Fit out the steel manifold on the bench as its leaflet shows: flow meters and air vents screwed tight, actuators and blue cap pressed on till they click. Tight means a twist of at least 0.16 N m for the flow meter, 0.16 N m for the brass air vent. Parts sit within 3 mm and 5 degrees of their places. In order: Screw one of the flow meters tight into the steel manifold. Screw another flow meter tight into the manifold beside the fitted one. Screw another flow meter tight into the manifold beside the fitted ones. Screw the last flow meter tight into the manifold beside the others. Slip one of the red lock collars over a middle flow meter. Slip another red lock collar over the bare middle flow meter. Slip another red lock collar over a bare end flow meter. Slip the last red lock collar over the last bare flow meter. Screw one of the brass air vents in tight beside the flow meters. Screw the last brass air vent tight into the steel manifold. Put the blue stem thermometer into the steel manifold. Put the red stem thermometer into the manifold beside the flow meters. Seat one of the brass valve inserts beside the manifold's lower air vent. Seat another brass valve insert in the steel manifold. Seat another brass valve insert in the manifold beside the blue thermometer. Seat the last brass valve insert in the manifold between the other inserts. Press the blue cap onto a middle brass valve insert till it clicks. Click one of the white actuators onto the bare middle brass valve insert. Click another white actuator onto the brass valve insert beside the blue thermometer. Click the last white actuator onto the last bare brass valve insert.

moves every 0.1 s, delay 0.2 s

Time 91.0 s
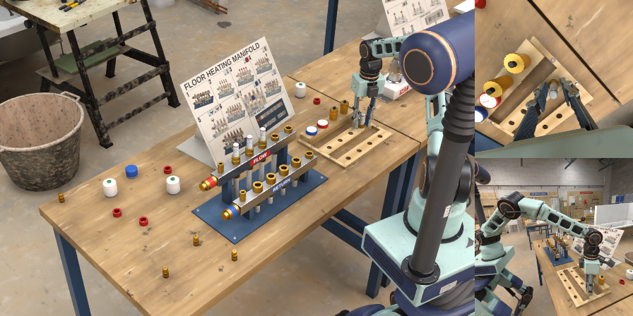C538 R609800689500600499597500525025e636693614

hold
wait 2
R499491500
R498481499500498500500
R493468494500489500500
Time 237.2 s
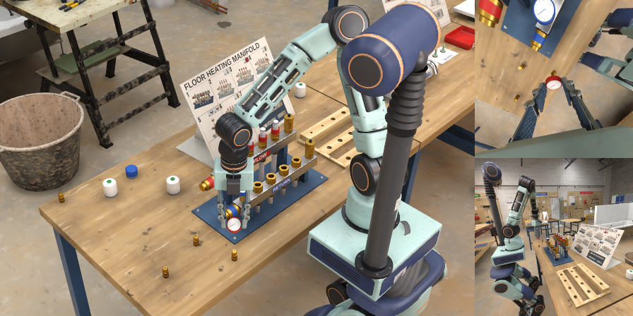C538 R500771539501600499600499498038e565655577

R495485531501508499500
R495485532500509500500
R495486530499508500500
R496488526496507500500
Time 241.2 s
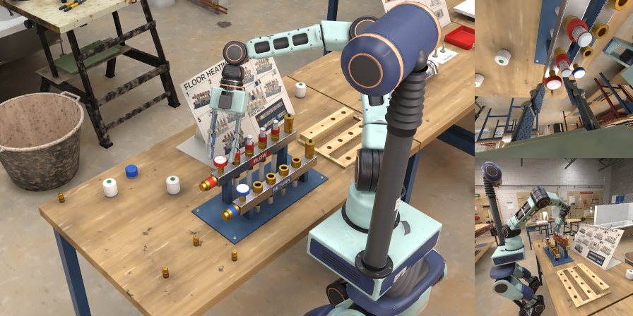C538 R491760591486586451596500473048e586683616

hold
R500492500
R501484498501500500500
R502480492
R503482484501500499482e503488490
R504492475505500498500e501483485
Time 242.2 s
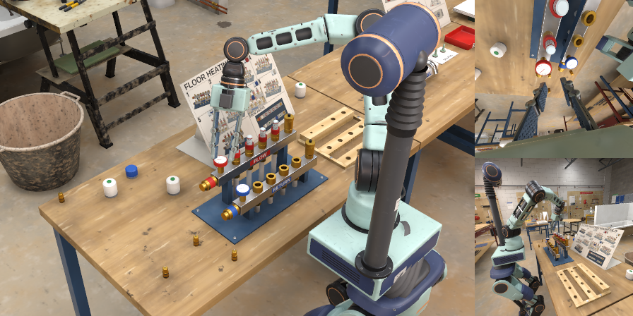C538 R493754579489591461597500474029e586670605

R505519471514498497500
R505520472514498497500e479480468
R505521472515497497500e475483469
R505523472513495497500e474488471
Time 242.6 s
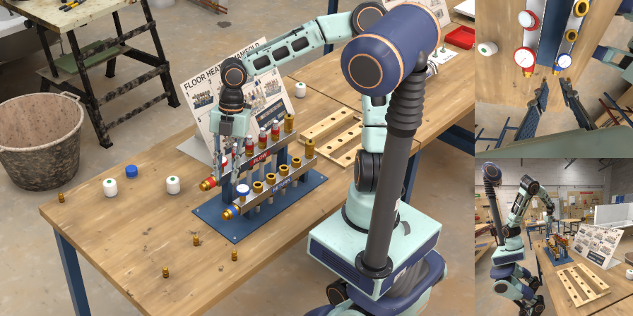C538 R496762566495598481597500476029e578659591

R505525470511493498500e472493475
R506530466506491499500e471500485
R506534463502490500500e470506494
R506538463500490500500e467509497
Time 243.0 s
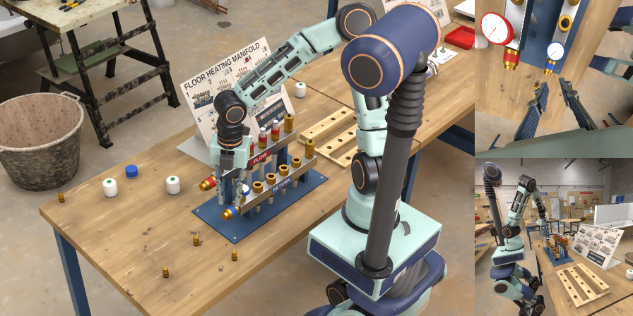C538 R498775551500600500599500487029e565656581

R506536466499491500500e466511495
R504527477499495501500e475509496
R503519488
R501509496
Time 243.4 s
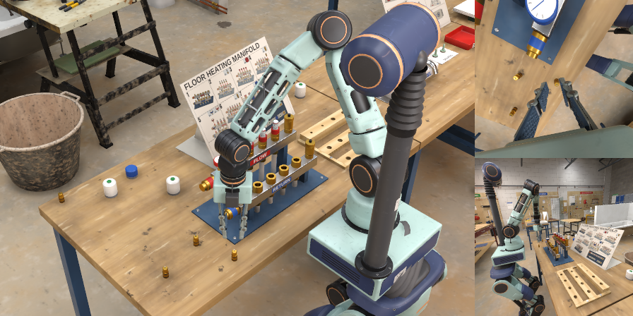C538 R500789538500600500600500499029e551661578

hold
hold
hold
hold
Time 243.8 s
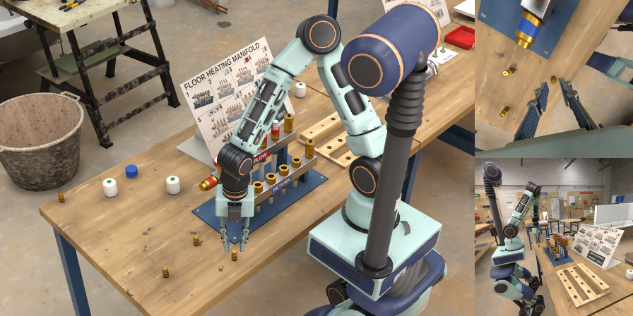C538 R501792536500600500600500499029e549662578

R500507500500499500500
R499514501
R499515501499499499500
R500511500
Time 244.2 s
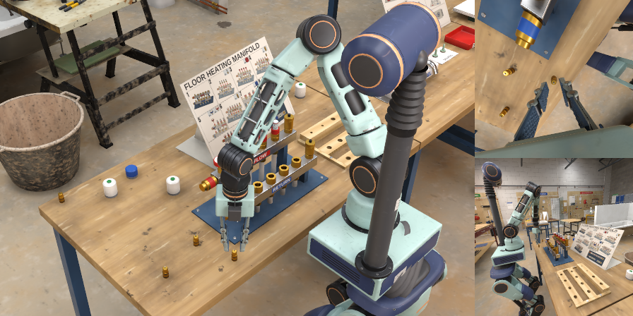C538 R501794537499600500600501500029e547663578

R501506500
hold
hold
R500500500501500501471
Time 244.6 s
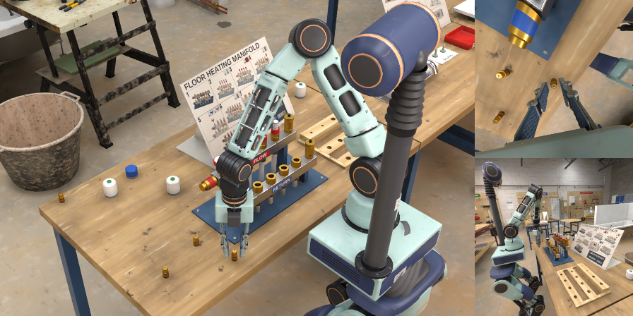C538 R501799537500600499600500501029e544665579

hold
R500500500500500500500
hold
hold
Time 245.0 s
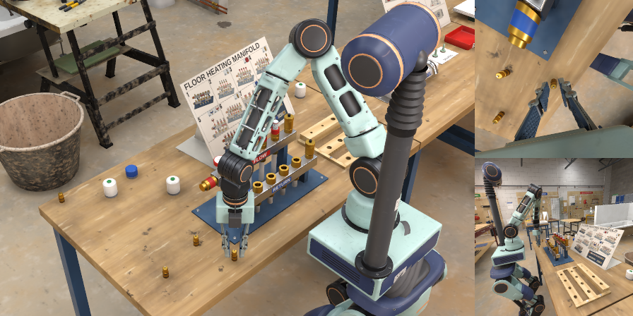C538 R501799537499600500600501501015e545664578

hold
hold
hold
R500492500
R500482501
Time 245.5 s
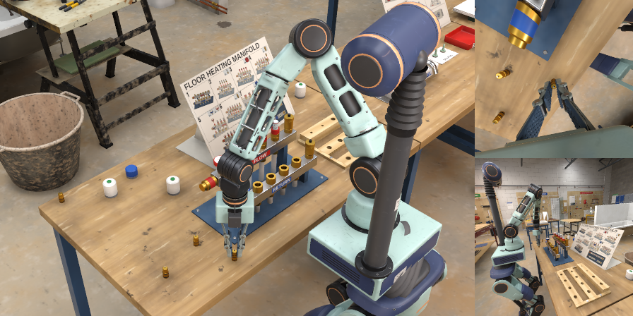C538 R501799537500600500600500501013e544664578

R504469507e528487504
R508460514e541483505
R513459523e549481501
R517464528e551482495
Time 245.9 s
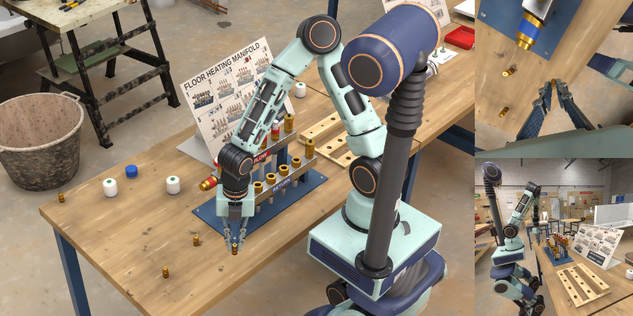C538 R502788539499600500600501501013e557658579

R519470533e549486496
R521475535e546490496
R522479538e545496501
R525481541e545503511
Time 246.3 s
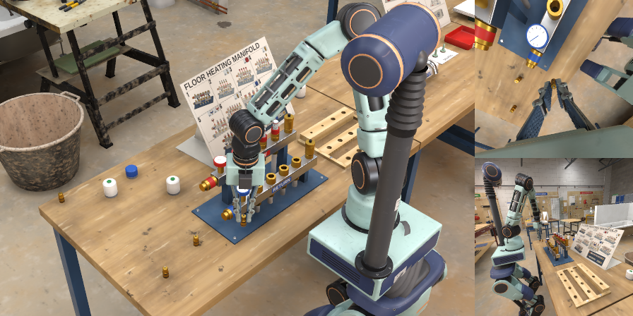C538 R510772553499600499600501501013e579652577

R527482545e546509519
R528484548e546513519
R529487550e546516516
R530490550e542517512
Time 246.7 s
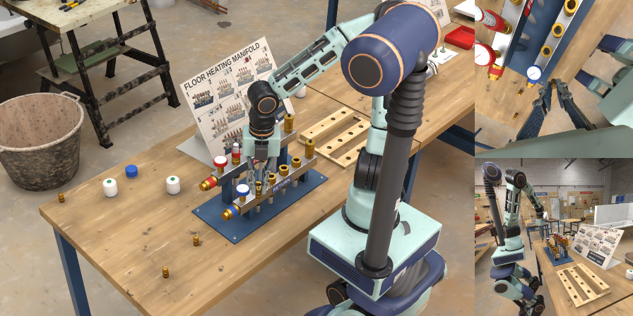C538 R520765570499600499600501501013e600655584

R530493551e538517509
R530497552e534516507
R530501550e529515505
R528508547e524514505
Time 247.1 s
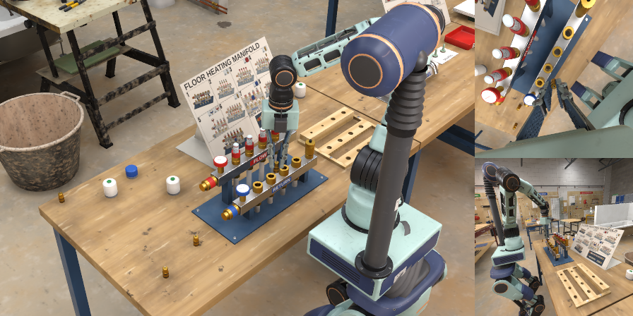C538 R533761591499600498600501501013e618663589

R525514542e517513506
R517516529e509510506
R509515515e503505505
R503510505e499501502
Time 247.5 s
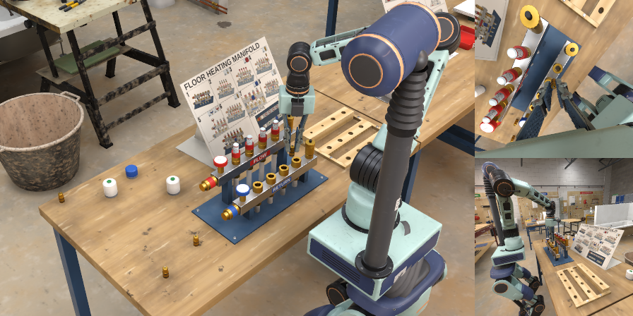C538 R544765610499600498600501501013e626669592

Re499500500
R499500500501500500500
hold
R500501500
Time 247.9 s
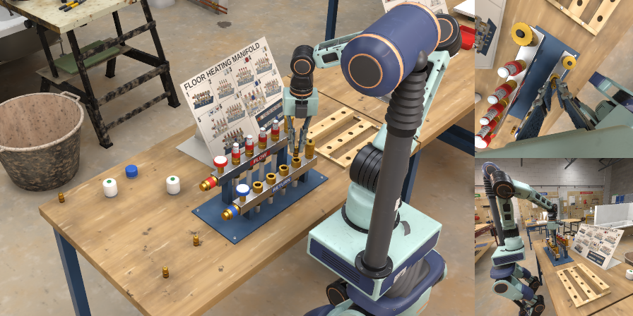C538 R546768612500600499600500501013e626669592

R502504499
R503507498501501500500
R502507498
R500508499
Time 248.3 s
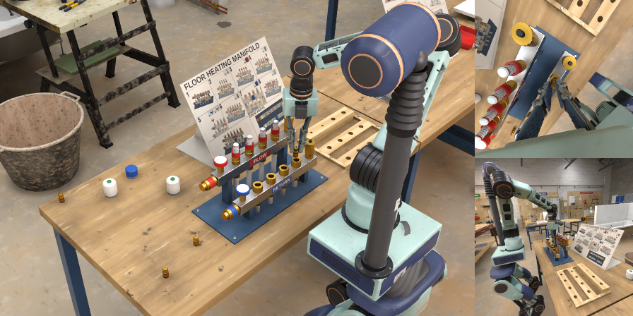C538 R546770612500600500600500500013e626669592

R500511500
R500514500e498505508
R500512500
R500508500
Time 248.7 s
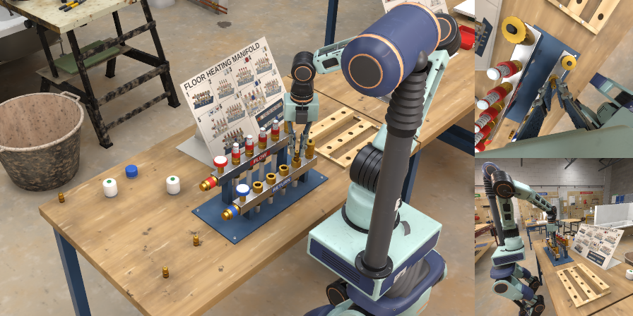C538 R546774612500600500600500500013e625670594

hold
R500501500
hold
hold
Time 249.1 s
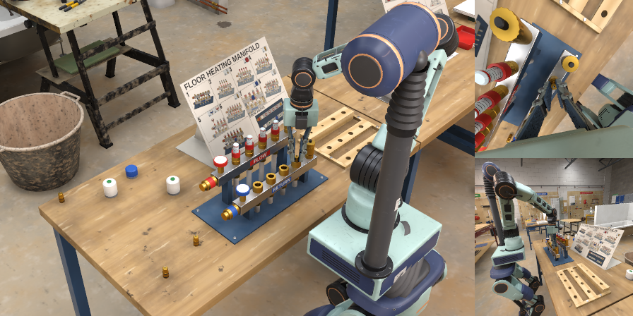C538 R546777612500600501600500500013e625670594

R500501500500500500510
R500501500500500500509
hold
R500501500
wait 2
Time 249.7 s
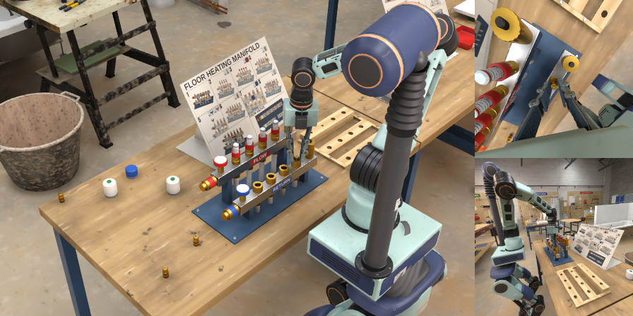C538 R546777612500600501600500500022e624670594

hold
hold
hold
R500493500
R499483500499500500507
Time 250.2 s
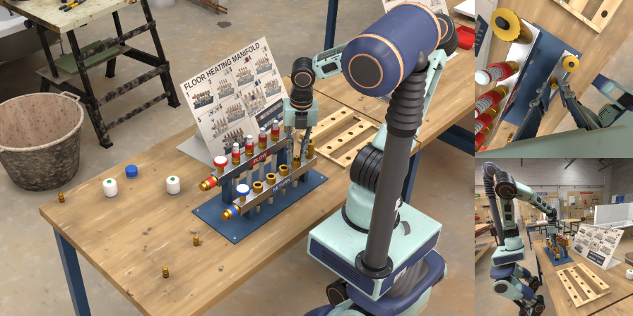C538 R546777612500600501600500500021e624670594

R496470496
R489462491e500492490
R476464479e488489494
R465473470e474485497
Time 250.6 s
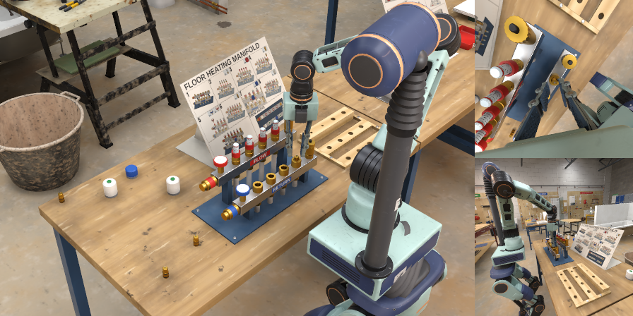C538 R545767610500600500600500500029e625668590

R457484463e463483499
R455493461e458484500
R455501461e454486499
R455506461e452488497
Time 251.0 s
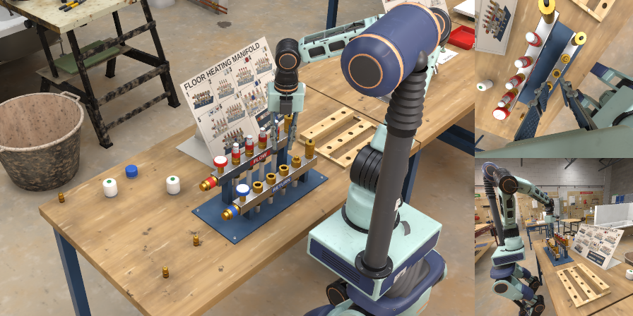C538 R529757597501600500600499500029e610661589

R456510462e451491496
R456513462e450495497
R456516462e448500500
R456519462e448506502
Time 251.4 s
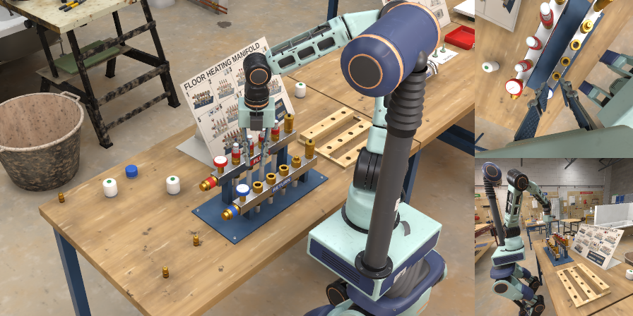C538 R508761578501600500600499500029e587657587

R458523464e447511504
R459526465e447516503
R461530467e448519502
R463535468e448523500
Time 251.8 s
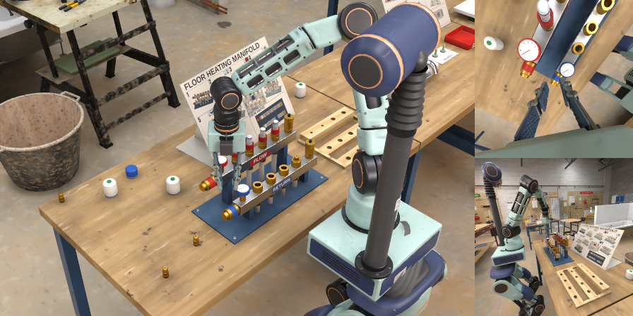C538 R492768564501600500600499500029e563661588

R469539473e453524498
R476542479e460524497
R486534488e474518499
R494523495
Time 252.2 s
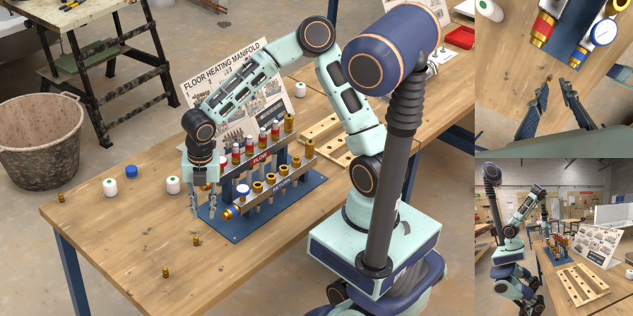C538 R477784551501600500600499500029e541672587

R499511499
R500504500
hold
hold
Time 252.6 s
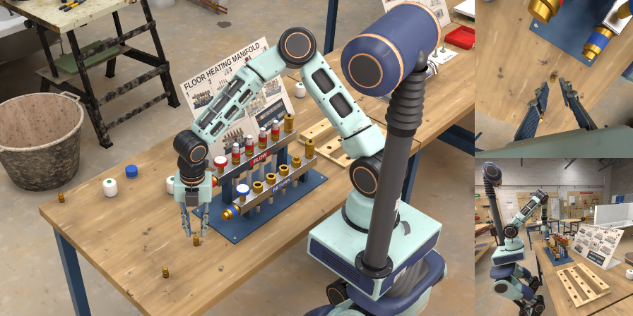C538 R474792549500600500600500500029e537675587

R499507502
R499513504499501501500
R499514503
R500511502500500500500
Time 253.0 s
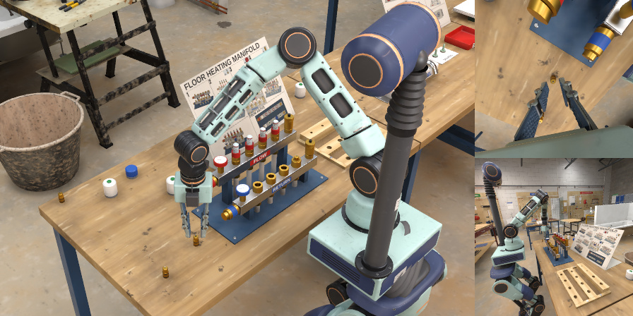C538 R474794550500600500600500500029e537676588

R500507500
hold
hold
R500500500500500500471
